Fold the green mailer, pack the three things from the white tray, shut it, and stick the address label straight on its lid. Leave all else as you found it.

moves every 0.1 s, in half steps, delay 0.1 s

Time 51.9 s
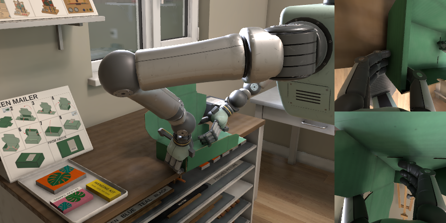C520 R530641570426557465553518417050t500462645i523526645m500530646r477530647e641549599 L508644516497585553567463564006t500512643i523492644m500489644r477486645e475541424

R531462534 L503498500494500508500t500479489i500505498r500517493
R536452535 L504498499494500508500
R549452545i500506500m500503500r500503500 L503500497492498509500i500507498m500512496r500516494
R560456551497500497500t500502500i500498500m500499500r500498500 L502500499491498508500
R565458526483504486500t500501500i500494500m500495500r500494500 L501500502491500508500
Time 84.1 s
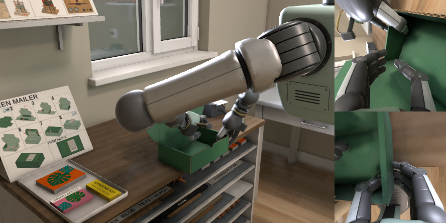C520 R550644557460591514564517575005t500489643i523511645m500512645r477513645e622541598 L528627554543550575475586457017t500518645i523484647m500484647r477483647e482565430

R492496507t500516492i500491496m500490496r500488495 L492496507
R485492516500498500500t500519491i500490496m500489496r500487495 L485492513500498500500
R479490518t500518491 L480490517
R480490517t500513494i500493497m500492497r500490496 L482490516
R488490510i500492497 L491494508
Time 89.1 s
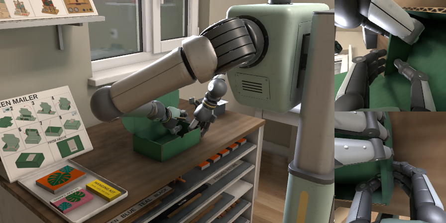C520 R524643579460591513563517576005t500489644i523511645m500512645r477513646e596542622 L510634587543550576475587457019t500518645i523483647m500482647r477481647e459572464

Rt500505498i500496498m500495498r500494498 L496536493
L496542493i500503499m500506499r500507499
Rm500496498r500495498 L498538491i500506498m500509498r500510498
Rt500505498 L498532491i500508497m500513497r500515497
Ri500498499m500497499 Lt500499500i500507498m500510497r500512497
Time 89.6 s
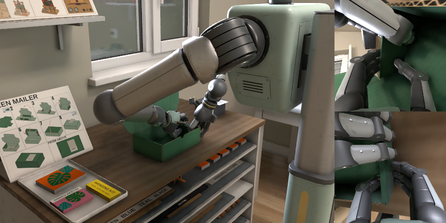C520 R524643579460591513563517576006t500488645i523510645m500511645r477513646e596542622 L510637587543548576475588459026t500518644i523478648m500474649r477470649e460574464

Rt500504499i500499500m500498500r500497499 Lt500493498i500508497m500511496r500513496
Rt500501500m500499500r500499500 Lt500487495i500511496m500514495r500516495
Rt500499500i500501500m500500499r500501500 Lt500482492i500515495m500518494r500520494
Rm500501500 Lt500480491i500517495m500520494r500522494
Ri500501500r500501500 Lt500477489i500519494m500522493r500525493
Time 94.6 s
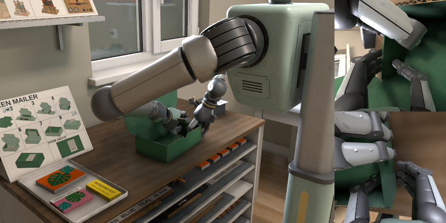C520 R524643579460591513563517576026t500478644i523522646m500522646r477521646e596542622 L511635587541551575475586455019t500514643i523481648m500477648r477474648e459572464

Lt500501501i500502500m500502500r500501500
L500506497t500502501i500502499m500501499
Lt500503501i500502499r500502499
Lt500504501i500502499m500501499r500501499
Lt500506502i500500499m500500499r500500499
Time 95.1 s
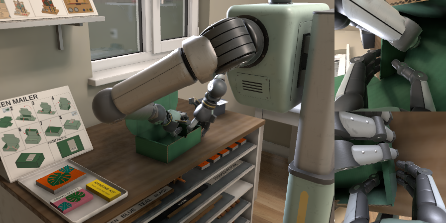C520 R524643579460591513563517576028t500476645i523522646m500522646r477522646e596542622 L511637587541550576475586456022t500513642i523477648m500474648r477470649e460573464

Rr500501501 Lt500513502i500495498m500497499r500497499
Lt500519502i500491498m500494498r500494498
Lt500520501i500491498
Lt500511501i500495499m500497499r500498499
L502498499t500503501i500499500m500501500r500501500
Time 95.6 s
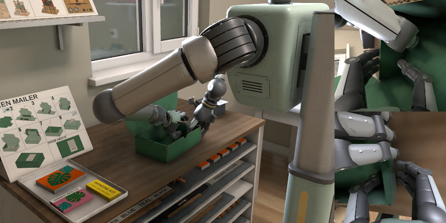C520 R524643579460591513563517576028t500476645i523522646m500522646r477522647e596541622 L511638587542550576476587456043t500529644i523470646m500469647r477465647e460574464

Lt500498500i500502500r500503500
Rr500502500 Lt500498500r500504500
Lr500504500
Lm500501500
Rr500502501 Lr500503500
Li500500501r500503500
Lr500503500
Lr500503500
Lr500504500
hold
L500498497
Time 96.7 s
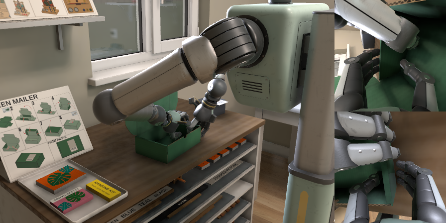C520 R524643579460591513563517576028t500476645i523522646m500522646r477522647e596541622 L511638587542550576476587456044t500532645i523470647m500470647r477469647e460574464

L500486497
L500476497
L499476498r500501500
L500484497r500499500
L496490495
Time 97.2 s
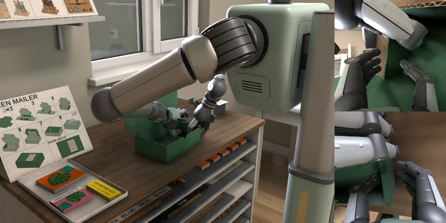C520 R524643579460591513563517576028t500476645i523522646m500522646r477522647e596541622 L511634586542550576476587456044t500532645i523470647m500470647r477472647e459573463

L494492492r500498500
L488494486
L486494480
L491496487500500500500
L498498494
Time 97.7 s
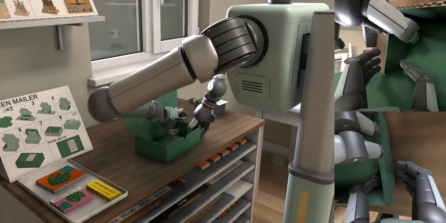C520 R524643579460591513563517576028t500476645i523522646m500522646r477522647e596541622 L508632584542550576476587456044t500532645i523470647m500470647r477470647e458571460

Rr500503500
hold
Rt500501500i500499500m500499500r500499500 Lt500499500i500502500m500502500r500502500
Rt500504500i500496500m500495500r500496500 L505498503t500495500i500506500m500505500r500505500
L511498507500502500500
Rt500504500i500496500m500495500r500495500 L514498507i500506500m500505500r500505500
Rt500504500i500496500m500495500r500495500 L511496507t500495500i500505500m500505500r500505500
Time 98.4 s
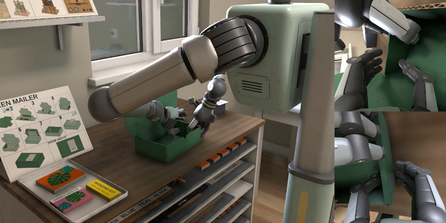C520 R524643579460591513563517576021t500479645i523519646m500518646r477520646e596541622 L509632584542550576476587456037t500529645i523475647m500474646r477474647e458571461

Rt500504500i500496500m500495500 L507498502t500495500
Rt500504500i500496500m500495500r500495500 L504498499
Rt500504500i500496500m500495500r500495500 Lt500495499i500504499m500503499r500503499
Rt500504500i500496500m500495500r500495500 Lt500499500i500500499m500501500r500501500
Rt500504500i500496500m500495500r500495500 Lt500499500
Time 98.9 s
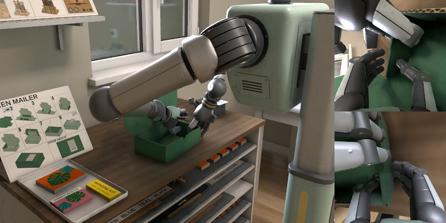C520 R524643579460591513563517576010t500484645i523513646m500511647r477514647e596542622 L510632585542550576476587456026t500523644i523480647m500479646r477479646e459572462

Rt500499500i500496500m500499500r500500499 Li500498500
Ri500496501r500501500
Ri500496500
Ri500495500
R501498502500504500500t500506498i500498499m500496499r500497499 L500498500
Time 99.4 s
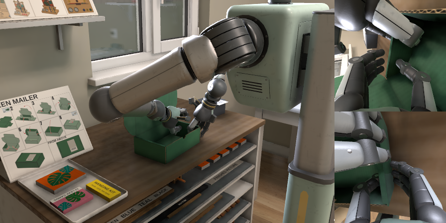C520 R524643579460591513563517576010t500483645i523508647m500510647r477514647e596541622 L510632585542550576476587456026t500523645i523479646m500479646r477479647e459572462

R503498503500508500500t500517493i500493496m500491496r500491496 L500498503
R504498502500510500500t500526487i500489494m500486494r500486494 L501498504
R503498500500510500500t500526486i500488494m500485493r500486494
R502498499501508502500r500486494 L500500500
Rr500486494
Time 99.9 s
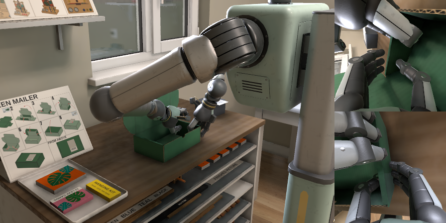C520 R524643580461591516568517571004t500487644i523505645m500508646r477512646e595542622 L510632586542550576476587456026t500523645i523479646m500479646r477479647e459572463

R502498499500500500500
hold
hold
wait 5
L500506497500498500500
L500514494500496500500
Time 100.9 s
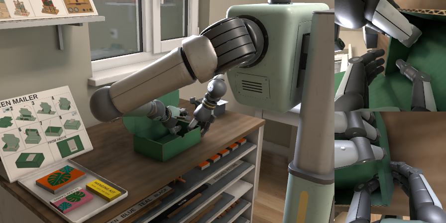C520 R525643580461591516569517571004t500487644i523505645m500508646r477511646e594542622 L510632586542550576476587456026t500523645i523479646m500479646r477479647e459572463

L500520494
Rt500522488i500490495m500487494r500488495 L498522494
Rt500517492i500493497m500490496r500491497 L498526491i500501500
Rt500513494i500495498m500492496r500493497 L496530493e503506503
R502496499t500511496i500497499m500493497r500494498 L496536493i500505500m500506500r500507499e504506507
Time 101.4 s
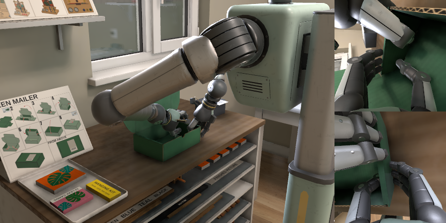C520 R525644580461591517569517571004t500486644i523506646m500508646r477512646e594542622 L510635586541549577477587457031t500523645i523475647m500474647r477473648e460574462

Rt500508497m500494498r500495499 L495540491i500507499m500509499r500510498
Rt500507498i500497499 L495538491i500510498m500512498r500514497
Rt500506498i500497499m500495498r500496499 Li500514498m500516497r500517497
Rt500505498i500499499r500497498 Li500516497m500518496r500519496
Rt500503499i500499500m500497499r500498499 L498534494i500518497m500520496r500521496
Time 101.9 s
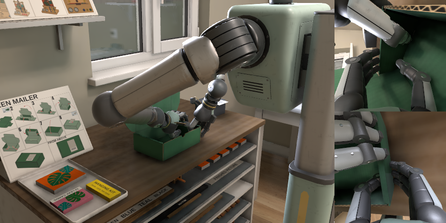C520 R525643580461591517569517571006t500486645i523507646m500509647r477512647e594542622 L509637585542546578477589460036t500523645i523469648m500469648r477468648e460575461

Rt500501500i500499500m500499500r500499500 Li500519496m500521495r500522495
Rt500500499i500500501m500501500r500500501 Li500520495m500522495r500523495
R502498499t500500499i500501500 Li500520495m500523495r500524494
Rt500499500r500501500 Li500520494m500523494r500524494
Rt500499500i500501499m500501500r500501499 Li500520494m500523494r500524493
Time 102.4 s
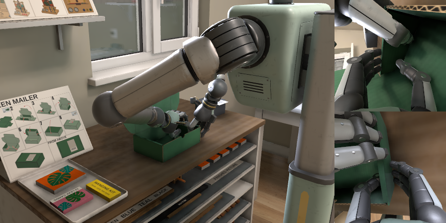C520 R525643580461591516569517571009t500484645i523508647m500511647r477514648e594542622 L510636585542546579477589460032t500523645i523474648m500473647r477473647e460575461

Rt500497500i500503500m500503500r500503499 Li500520494m500523494r500524493
Rt500492500i500509500m500508500r500506499 Li500520494m500523494
Rt500490500i500514500m500511500r500509500 Lm500523494r500523493
Ri500513500m500510500r500508500 Li500519494r500523493
Rt500496500 Li500519494m500522494
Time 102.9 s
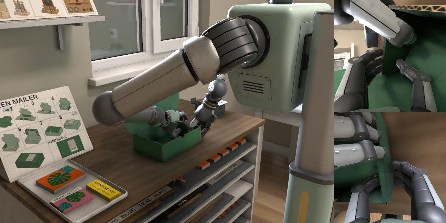C520 R525643580461591516569517571017t500480645i523513647m500515647r477517647e594542622 L510635586542545579477589461028t500523645i523477647m500477647r477477647e460575461

Li500519494m500522494
Lm500522494r500522493
Lr500522493
hold
Lm500522493
Lr500522493
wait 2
R498500501
R497502503
hold
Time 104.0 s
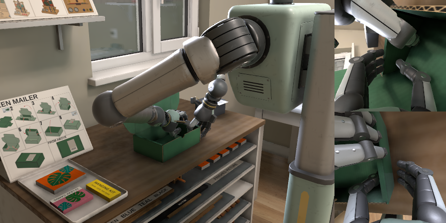C520 R525643580461591516569517571031t500474645i523524647m500523647r477524647e594542622 L510635586542545579477589461027t500523645i523479647m500478646r477479647e460575462

hold
L498526488t500502500i500516494m500520494r500519493
R501496502 L499508490t500503500i500515494m500519494
R510472497 L500496494i500513495r500516494
R523446491 L501488492i500509496m500513495r500513495
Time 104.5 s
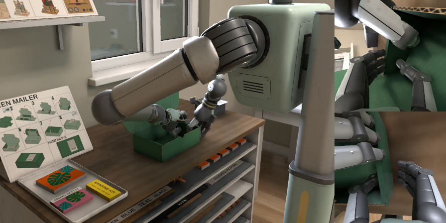C520 R525643580461591516569517571031t500474645i523524647m500523647r477524646e595542622 L510634586541547578477588459024t500524645i523483645m500483646r477483646e460574462

R534428487499504498500 L498488488i500504498m500509497r500508497
R539422496495508497500t500499500i500502500m500502500r500501500e524442506 L494488484i500499500m500503499r500502499
R538432526484522490500t500496500i500505500m500505500r500505500 L481482472i500490504m500498501r500491503
R539446556472538482500t500495500i500506500m500506500r500506500 L468474456498502501500i500487504m500487503r500485504e481470459
R536456570465546480500 L454466434498508507500i500489503m500485504r500486504e474452441
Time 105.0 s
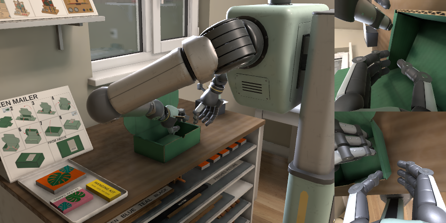C520 R533626581465593514575519564034t500473645i523525647m500525647r477525647e602530624 L507630582541550576476587456015t500526645i523488643m500492643r477491642e457571458

R529466568463546481500 L446460415499514514500m500487503r500490502e472440430
R521472556462546483500 L447456404498522523500i500497501e475432427
R513476546460546484500 L448456399496530529500t500501501i500497501m500495501r500496501e479424432
R509482535457544487500 L447464398494536534500t500505500i500494500m500493500r500494500e485422442
R502484524457544489500 L444472398493538535500t500508500i500491500m500491500r500491500
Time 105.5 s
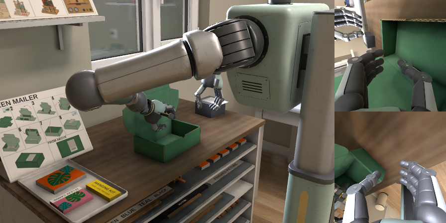C520 R541617598482598490596519518043t500469645i523530647m500529647r477530647e621524623 L494620560543559569456580460031t500526645i523477646m500477646r477476646e450554439

R499488517457542492500 L441482403490542537500t500511500i500489500m500489500r500489500
R498490513457542492500 L437492404488544542500t500512500i500488500m500488500r500488500
R496490514457544492500 L435496408488544542500t500513500i500488500m500488500r500488500
R498490513457544492500 L433500410488544542500t500513500i500488500m500488500r500488500
R496490511455544494500 L428504412488544542500t500513500i500488500m500488500r500488500
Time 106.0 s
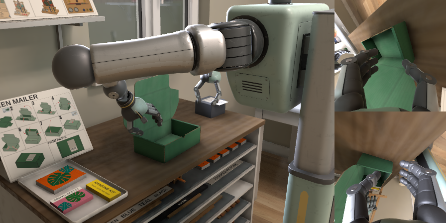C520 R540613602479588458595509471043t500469645i523530647m500530647r477530647e626527623 L478616533540579547419554478059t500538645i523462647m500462647r477462646e450538427

R498490510456542495500 L421506417487544540500t500513500i500488500m500488500r500488500e498462494
R499492511456542495500 L411508426486544536500t500513500i500488500m500488500r500488500e499466508
R499492511455544494500 L403512435486544533500t500513500i500488500m500488500r500488500e497472518
R498492510455544494500 L395514448485542529500t500513500i500488500m500488500r500488500
R498490510458542494500 L391516456487538524500t500512500i500489500m500490500r500490500
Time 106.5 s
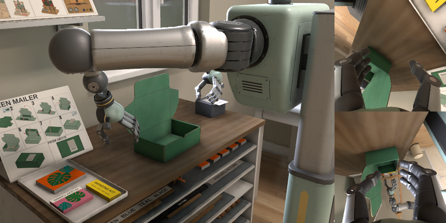C520 R539610605462567436576483437043t500469645i523530647m500530647r477530647e633533621 L455618512524594524403521511094t500556645i523445647m500444647r477444647e450529424

R499492508459540492500 L388518461487536522500t500509500
R500492506464536494500 L387516463487536522500
R500494503479522497500 L391516464487536522500t500502500
L394516465487534522500
L407512471489530518500e495490544
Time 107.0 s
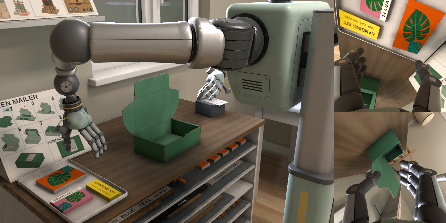C520 R538608608443548433551456426043t500469645i523530647m500530647r477530647e641538618 L425623501510599507410505543116t500568645i523434647m500435647r477435647e448526434

L430510476490522513500
L460504487495512510500
hold
hold
Lt500499500
